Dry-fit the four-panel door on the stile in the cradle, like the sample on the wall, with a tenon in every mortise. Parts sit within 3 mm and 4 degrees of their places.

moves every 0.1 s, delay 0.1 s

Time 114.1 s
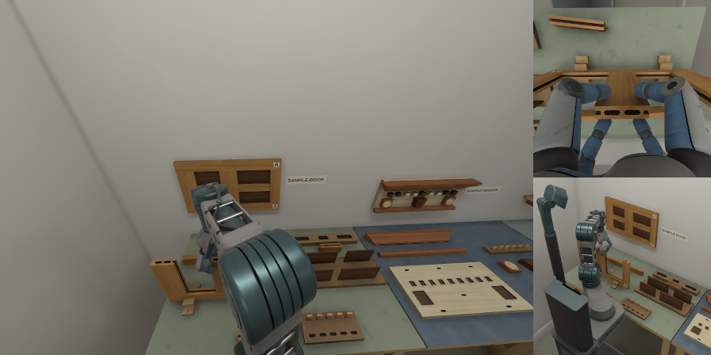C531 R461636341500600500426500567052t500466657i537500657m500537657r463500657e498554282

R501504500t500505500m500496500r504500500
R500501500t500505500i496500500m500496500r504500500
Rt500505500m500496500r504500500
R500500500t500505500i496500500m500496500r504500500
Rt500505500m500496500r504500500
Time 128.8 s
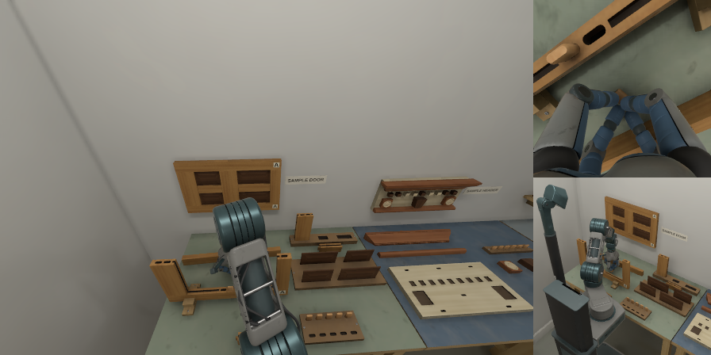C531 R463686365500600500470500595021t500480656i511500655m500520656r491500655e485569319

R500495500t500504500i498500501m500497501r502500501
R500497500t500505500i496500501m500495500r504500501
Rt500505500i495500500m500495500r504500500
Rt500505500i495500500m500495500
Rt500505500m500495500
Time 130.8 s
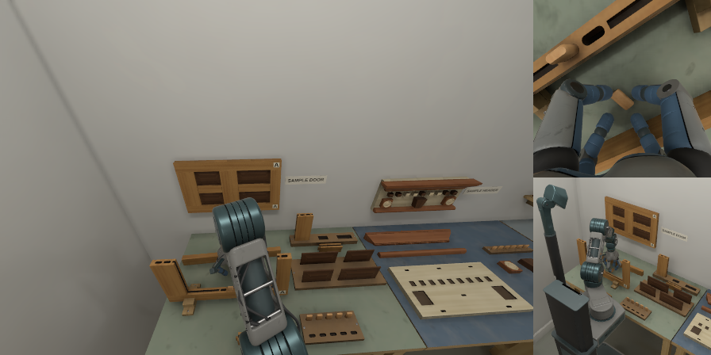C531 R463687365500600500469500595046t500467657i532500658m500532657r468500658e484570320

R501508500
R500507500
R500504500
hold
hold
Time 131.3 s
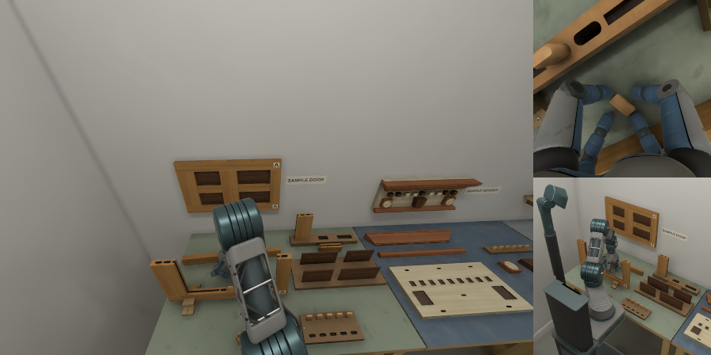C531 R463691365500600500469500595046t500467657i532500657m500532657r468500658e483572322

hold
Rt500505500i495500500m500495500r505500500
hold
Rt500505500i495500500r506500500
Rt500505500i495500500m500495500r506500500
Rt500505500i495500500m500495500r506500500
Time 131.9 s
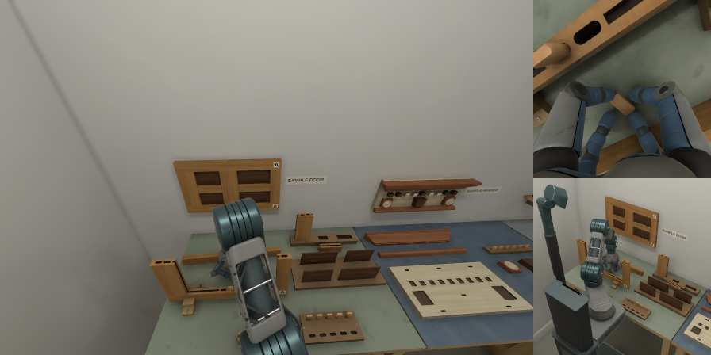C531 R463691365500600500469500595036t500473658i527500657m500528657r474500658e483572322

Rt500501500i495500500m500500501r506500500
R500500500t500499500i495500500m500501500r506500500
Ri495500500r506500500
Ri495500500r506500500
Ri495500500r506500500
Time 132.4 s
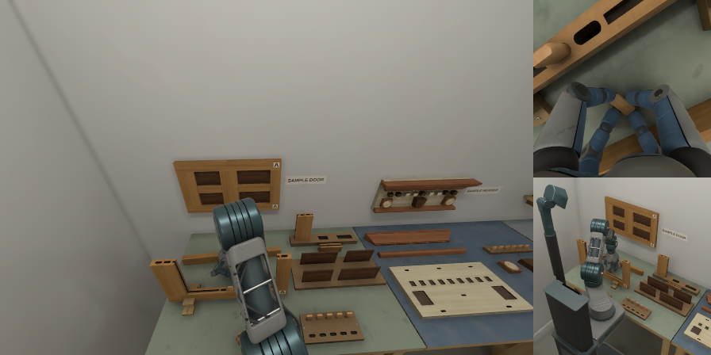C531 R463690365500600500469500595036t500473658i520500658m500528658r482500658e483572322

Ri495500500r501500500
Ri495500500
Rt500504499i495500498m500494498r506500497
Rt500506497i493500495m500490496r510500495
hold
Rm500494498
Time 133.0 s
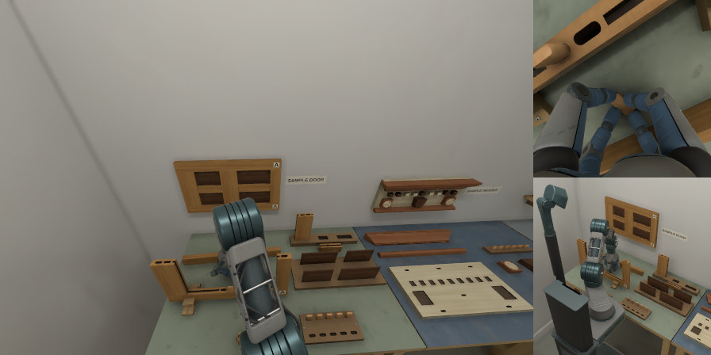C531 R463690365500600500469500595028t500477656i514500656m500523656r487500657e483571322

Rt500502500i497500499
Ri497500499m500497499r504500498
Rt500502500i496500499m500496499r506500498
Rt500503499i494500497m500495498r507500497
Rm500494497r508500496
Rt500503498i492500496m500493497r509500495
R500502499500497500500
R500502499500492500500
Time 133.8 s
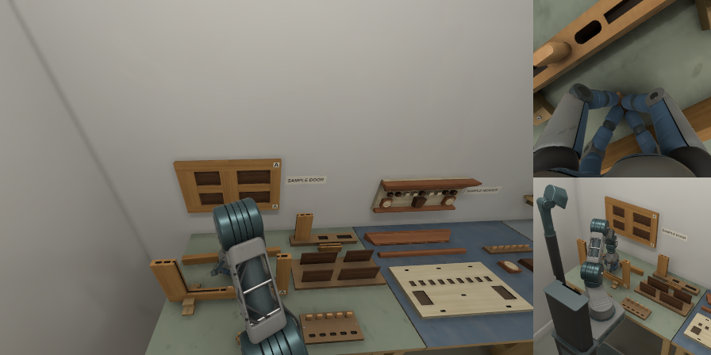C531 R463690365500600500468500595021t500480655i512500655m500520655r490500655e483571321

R500502498500487500500t500503499
R500502498500486500500
R500502498499486500500
R501502498499485500500
R501502498500485500500
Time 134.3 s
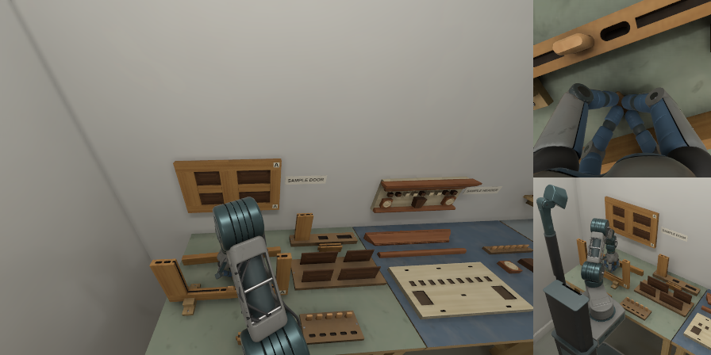C531 R463690365500600500446500584021t500480655i512500655m500520655r490500655e484571322

R500503498500486500500
R500503499500486500500
R501503499499485500500
R501502499499488500500
hold
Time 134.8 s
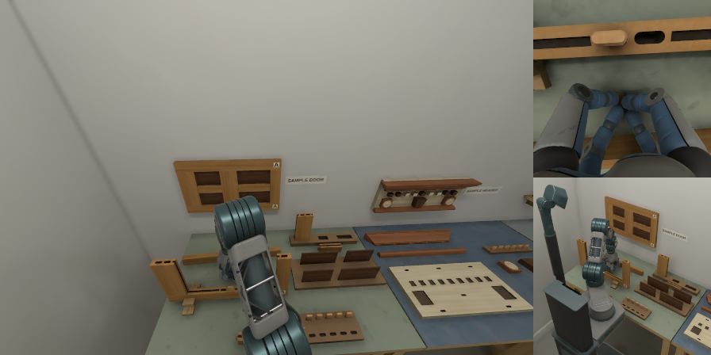C531 R463690364500600500426500567021t500480655i512500655m500520655r490500655e484570322

hold
R500503499
hold
R500501499t500502499i494500496m500494497r506500496
R500499499t500496501i505500500m500502500r495500500
R499498499t500489502i517500502m500510502r482500502
Rt500487502i522500503m500514502r476500503
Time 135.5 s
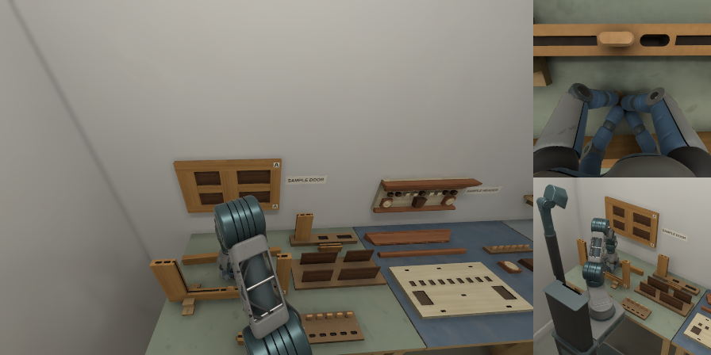C531 R463690364500600500426500567027t500476656i516500655m500522655r486500655e484570322

R500499500m500512502
Ri509500501
hold
R500501500
R500503500
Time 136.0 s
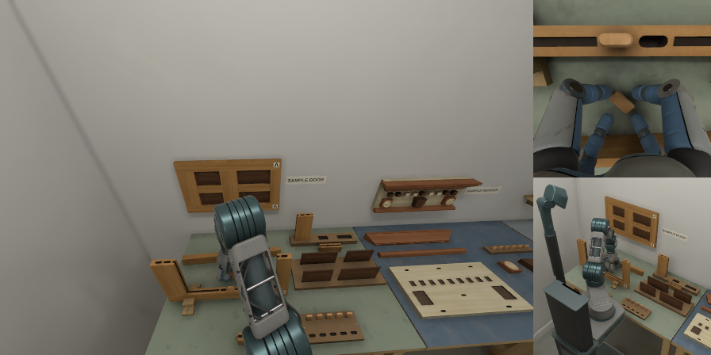C531 R463689364500600500426500567048t500466657i533500657m500533657r467500657e484570322

R500504500
R500504500
R500504500
R500504500
hold
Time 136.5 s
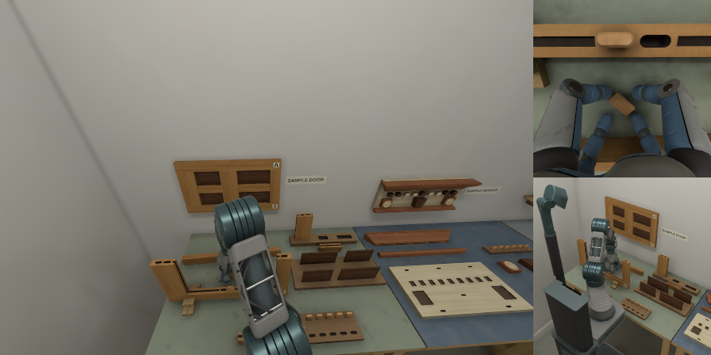C531 R463691364500600500426500567048t500466657i533500657m500533657r467500657e484571323

Rm500500501
hold
Rr499500501
R500503500t500504500i496500500m500496500r504500500
R500502499t500509500
R500501498t500504500i496500500m500495500r504500500
Rt500505500i496500500m500496500r504500500
Rt500503500i496500500m500496500r504500500
Ri496500500m500496500r504500500
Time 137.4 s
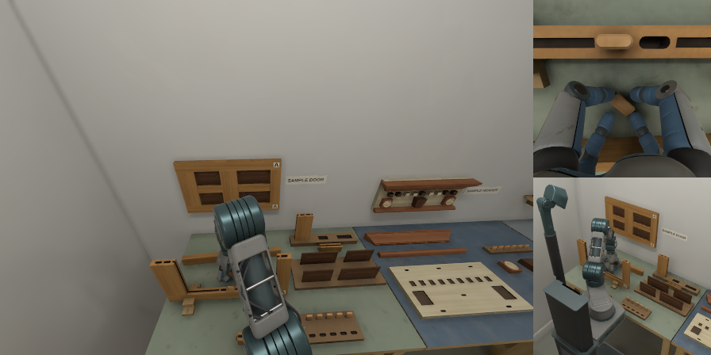C531 R463691364500600500426500567036t500473657i528500657m500529657r472500657e484570322

Rt500501500i499500500m500498500r501500500
Rt500503498i496500498m500494497r504500498
R502501501500502500500
R503501504500505500500t500504498i495500498m500493497r505500498
R504501506500508500500m500495499
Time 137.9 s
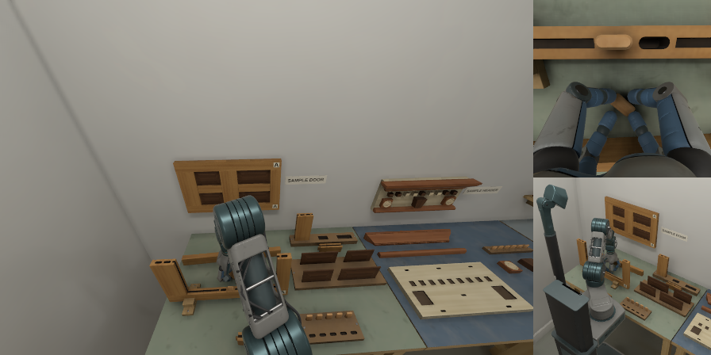C531 R463691364500600500427500569031t500475656i523500656m500526656r476500656e484570323

R504501507500509500500t500503500m500497500
R504501507500510500500
R504502507500510499500
R503502505500507499500
R502502503500503500500
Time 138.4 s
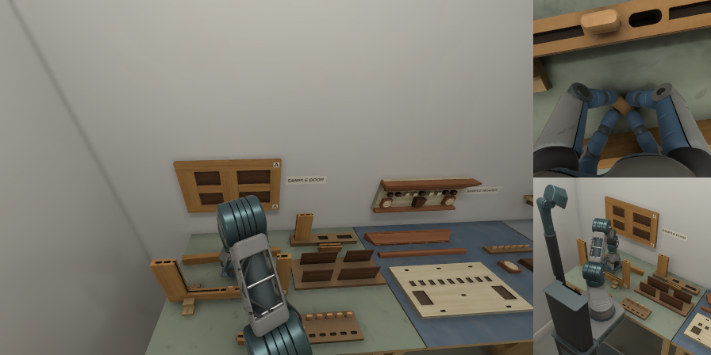C531 R465690367500600500439500580027t500477656i521500655m500523656r479500655e485571324

hold
hold
hold
R500501500t500501500m500499500
R500498500t500501500m500500499
R500491500t500498500i502500500m500502500r498500500
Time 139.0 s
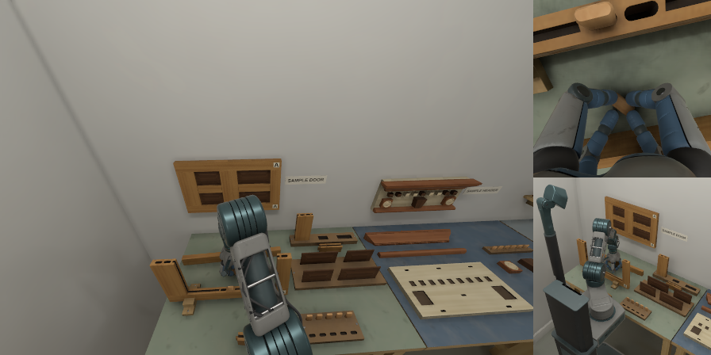C531 R465690367500600500441500580027t500477656i521500655m500523656r479500655e485571324

R500482500t500495500i505500500m500505500r495500500
R500471500500498500500t500484500i516500501m500515501r484500501
R500464503500495500500t500481501i520500502m500518502r480500502
R498471517500491500500t500484501i518500502m500516502r483500502
R496483532500488500500r489500501
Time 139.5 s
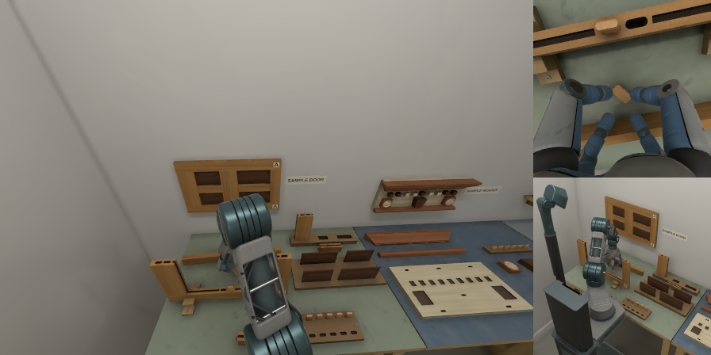C531 R465677369500600500437500577057t500461657i536500656m500537657r463500656e488566319

R492495539499487500500r495500501
R489501536499488500500m500502500
R489508523500492500500i502500500
R491513509501496500500r499500500
R495509502
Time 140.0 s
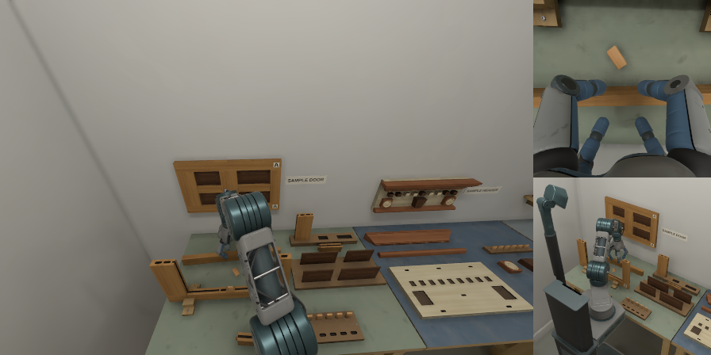C531 R460677384500600499423501564069t500456657i544500657m500544658r456500658e486574330

R498503500
hold
hold
R500507500t500505500i496500500m500495500r505500500
R500515500
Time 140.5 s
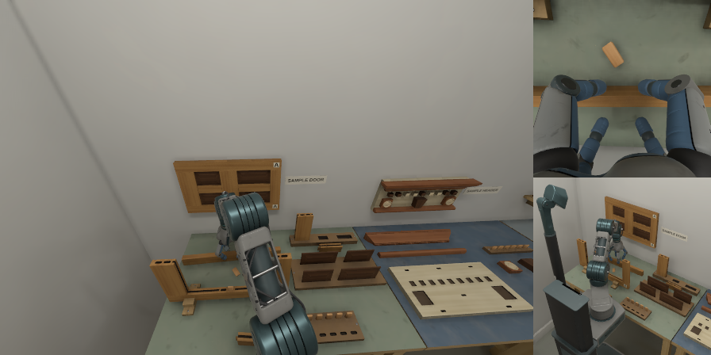C531 R459679385500600500423500563068t500457657i544500657m500543658r456500657e486574331

R500519500t500505500i496500500m500495500r505500500
R500518500t500505500i496500500m500495500r505500500
R500514499t500505500i496500500m500495500r505500500
R500509499t500505500i496500500m500495500r505500500e496506500
R500504500t500505500i496500500m500495500r505500500
